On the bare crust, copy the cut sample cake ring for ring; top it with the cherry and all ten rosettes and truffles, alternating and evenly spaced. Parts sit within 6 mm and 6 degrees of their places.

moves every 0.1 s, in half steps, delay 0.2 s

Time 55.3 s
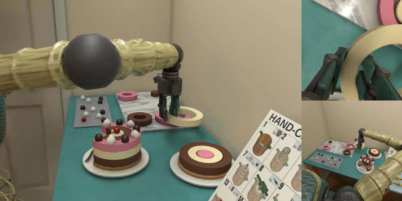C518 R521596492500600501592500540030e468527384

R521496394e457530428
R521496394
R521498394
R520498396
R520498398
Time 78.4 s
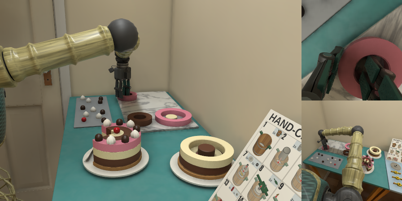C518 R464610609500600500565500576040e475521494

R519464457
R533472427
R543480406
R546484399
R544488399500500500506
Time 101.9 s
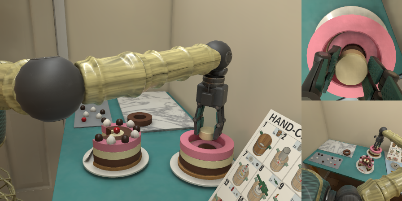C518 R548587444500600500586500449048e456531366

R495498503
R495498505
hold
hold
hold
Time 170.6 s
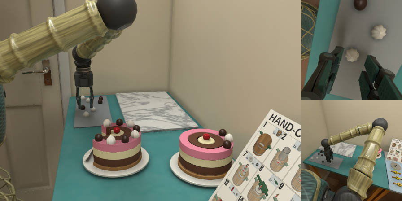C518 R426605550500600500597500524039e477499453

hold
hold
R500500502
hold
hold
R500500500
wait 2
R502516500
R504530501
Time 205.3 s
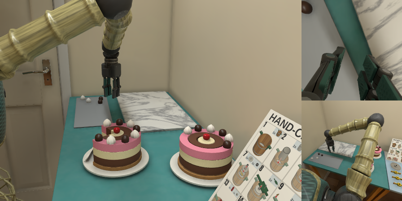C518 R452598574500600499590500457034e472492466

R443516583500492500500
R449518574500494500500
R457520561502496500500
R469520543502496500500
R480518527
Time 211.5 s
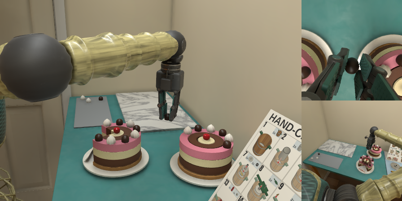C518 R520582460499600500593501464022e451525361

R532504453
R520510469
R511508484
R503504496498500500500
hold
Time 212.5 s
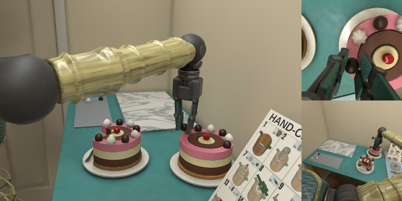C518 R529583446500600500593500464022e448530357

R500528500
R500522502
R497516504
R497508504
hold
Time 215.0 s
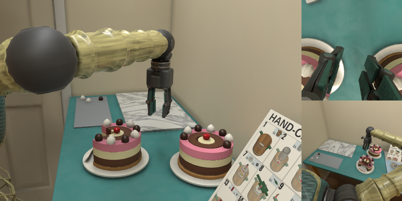C518 R506583478500600500593500464039e457517371

R436512589500500500500
R436512589
R436510589e529466573
R436510589
R436512589
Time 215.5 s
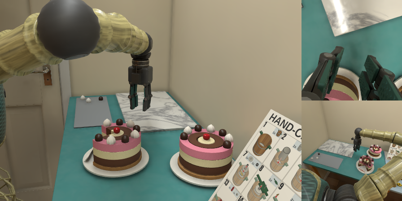C518 R489587502501600499593499464039e464505389

R436512589
R436512589
R438510590
R436512589e518478597
R436512589e515482601
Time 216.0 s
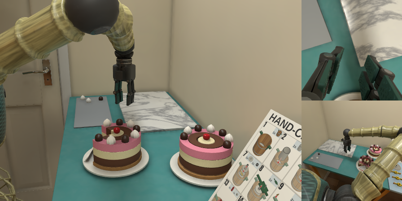C518 R472590526501600499593499464039e470495415

R435512591e510482604
R438512590
R438512590
R438510590
R436512589
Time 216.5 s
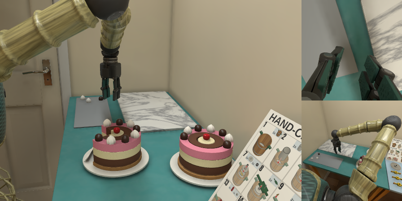C518 R454593550500600499593499464039e472490443

R436512589
R437510592
R438512590
R438512590
R438512590
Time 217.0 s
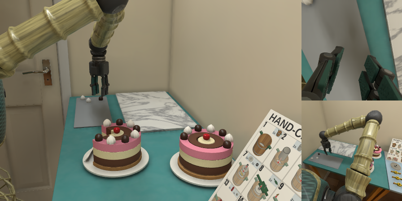C518 R435597576500600499593500464039e468488473

R438514586
R447520575
R457526561
R471530543
R485526526
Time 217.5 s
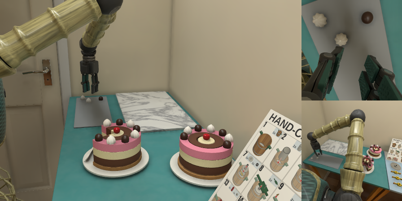C518 R421601596500600499593500464039e461490498

R493516513
hold
R498502500
hold
R500500500
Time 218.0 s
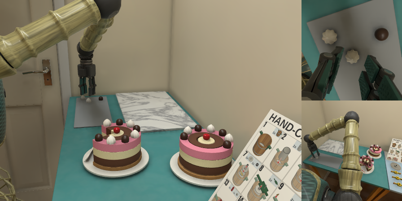C518 R418605601500600500593500464039e460493503

R502508500
R502522500
R502534500
R502538500
R500532500
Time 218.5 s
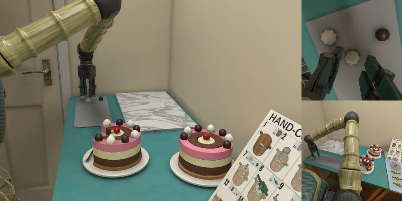C518 R418610601500600500593500464039e460495504

R500524500
R500514500
R500506500
hold
R498500500500500500484
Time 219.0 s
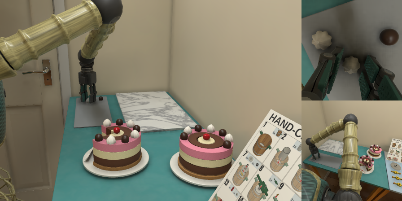C518 R419615601500600500593500464039e461498506

hold
hold
hold
hold
hold
hold
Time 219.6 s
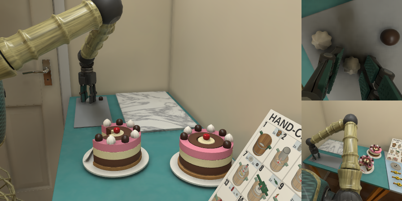C518 R418616601500600500593500464026e461498506

hold
R501498496500500500496
R511496484
R523492468500498500500
R537486444500496500500
R549482426500494500500
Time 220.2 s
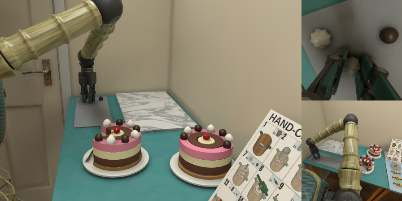C518 R420615599500600500594500465025e462497502

R557480415500494500500
R560478412498494500500
R560478412498494502500
R560478412498494500500
R562480410498494500500e520502390
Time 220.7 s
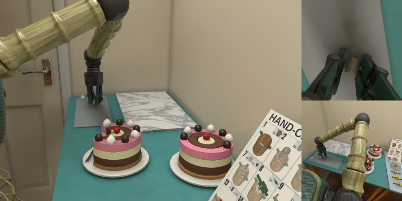C518 R434610578500600501595500470025e471493476

R562480412498492500500
R562478412498492500500
R560478412498494500500
R560478412498494500500
R560478410498494500500
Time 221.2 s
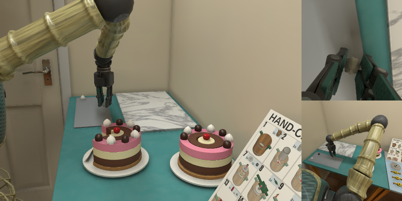C518 R451604553500600501597500476024e474494444

R560480410498494500500
R562480412498494500500
R562478412498494500500
R562478412498492500500
R562478410498492500500e479532398
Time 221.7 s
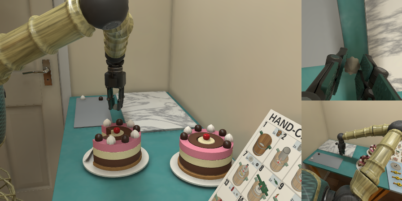C518 R469598526500600501598500482024e471498414

R562478410498494500500e477536402
R562478412498494500500
R560478412498494500500
R560478412498494498500
R562478410498494498500
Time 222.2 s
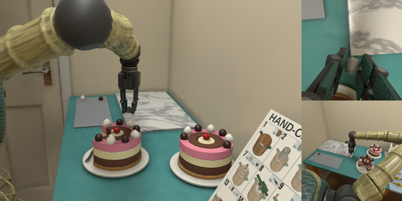C518 R484593504499600501599501488024e464508387

R562478410498494500500
R562478412498492500500
R562478412498492500500
R562478412498494500500
R562476410498494500500
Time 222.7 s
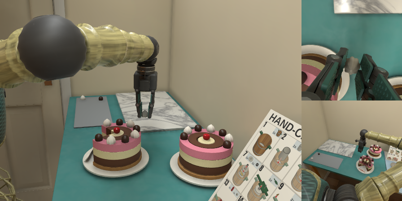C518 R501587480500600501600500495024e455519367

R562476410496494499500
R562476412496494497500
R562478412498494498500
R560480412498494500500
R557484415498494500500
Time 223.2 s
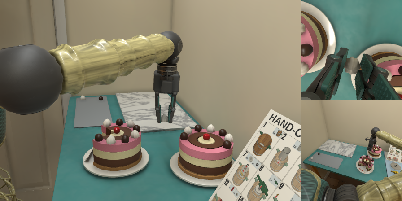C518 R517582456500600501600500500024e448530356

R550496430
R539510447498496500500
R525516464
R514516482
R503510494
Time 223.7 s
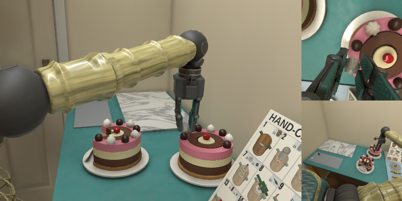C518 R531582436499600501600501505024e445535353

hold
hold
hold
hold
hold
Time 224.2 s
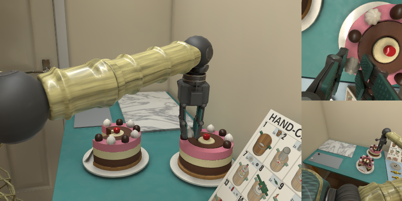C518 R532584435500600500600500505024e445535353

R497496506
hold
hold
hold
hold
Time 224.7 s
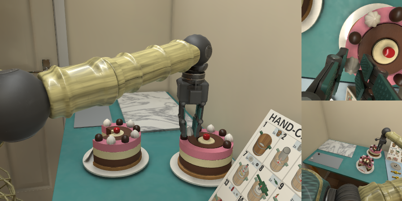C518 R531583435500600500600500505024e445535353

R500512498
R500522498
R500528498
R500528498
R500522502
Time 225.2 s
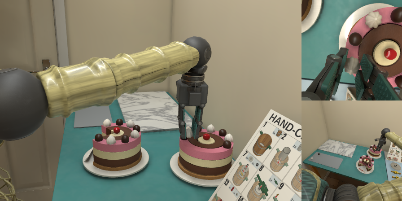C518 R531586435500600500600500505024e445536352

R497514504
R497506504
hold
hold
R497496504500500498510
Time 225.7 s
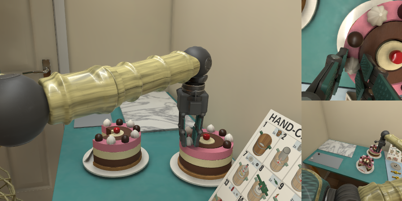C518 R532591435500600500600500505024e445537352

hold
hold
hold
R500498500
R500482500
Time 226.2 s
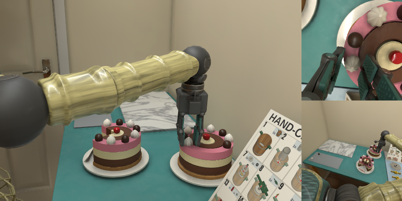C518 R531590435500600500600500505035e445537352

R498462502
R491440515500498500500
R481432533500496502500
R465458562498494500500e515472519
R450492586498490500500
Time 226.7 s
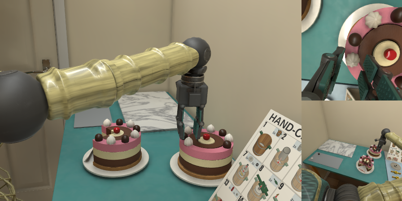C518 R530579439500600500600500507035e446533354

R445510595500488500500
R446512597500488500500
R444516597500490502500
R444516597502490502500
R447516596502488500500
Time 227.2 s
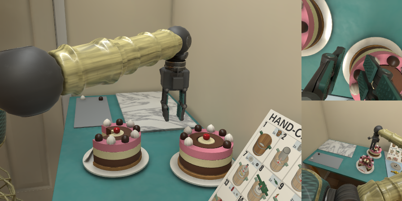C518 R518580460501600499599499515035e452523362

R447516594502488500500
R447516594502488500500
R447514596502488500500e531466561
R444514597502490500500e532468565
R444516597502490500500
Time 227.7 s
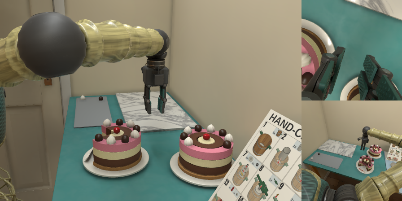C518 R503584486501600499597500526035e460511378

R446514597502488500500
R446514597502488500500
R444514597502488500500
R445516595502488500500
R447516596502490500500
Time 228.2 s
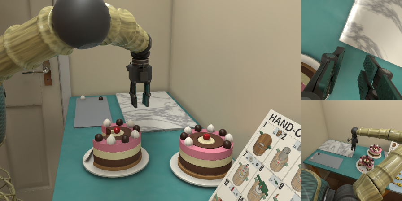C518 R489587512501600499593500536035e468501400

R446516597502490500500
R446514597502488500500
R447514596502488502500e517492599
R447514596502488500500e515496601
R447516596502488500500
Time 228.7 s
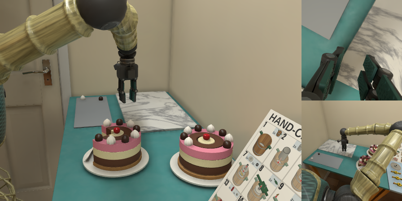C518 R474591538500600499589500546035e473495427

R446514597502490500500
R444514597502490500500
R445516595502488500500
R447514596502488500500
R446514597502488500500
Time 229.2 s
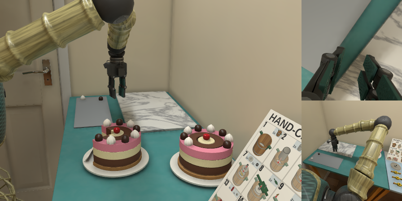C518 R460595564500600500584500555035e474494456

R446514597502488500500
R447516596500490500500
R447516596500490500500
R447516594502488500500
R450516588502490498500
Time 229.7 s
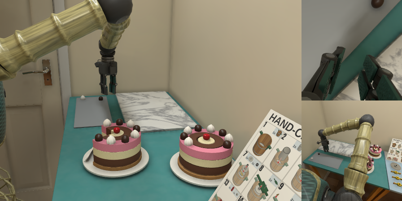C518 R446599590500600499578501563035e470497485

R459518575502492498500
R468520561502494500500
R478520540502496500500
R487516524
R493508513
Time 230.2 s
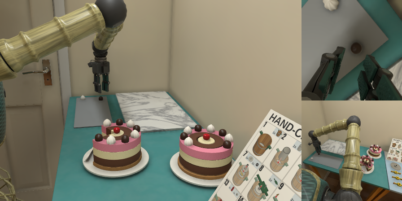C518 R434604610500600499572501569035e464502504

hold
hold
hold
hold
hold
